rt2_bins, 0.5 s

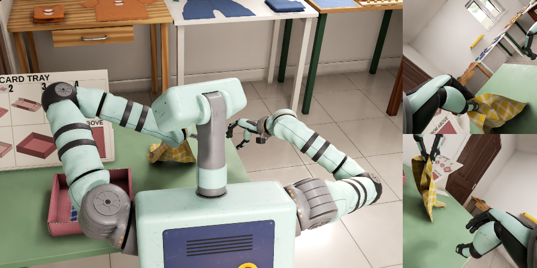R 567 -166 87, 17 39 -90, 81 46 35, 36, tips 13 15 105, 18 64 105, 3 64 106. L 518 40 169, 41 0 -91, -91 -1 -41, 0, tips 12 -33 105, 17 -41 105, 3 -40 106. Base. Camera -636 157 972, 81 -14 -57, -16 -99 3

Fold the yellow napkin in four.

0 127 128 128 130 124 131 141 128 128 128 128 128 128 128 128 128 126 131 130 128 128 128 255 128 128 128 128 128 128 128 128 128 128 128 128
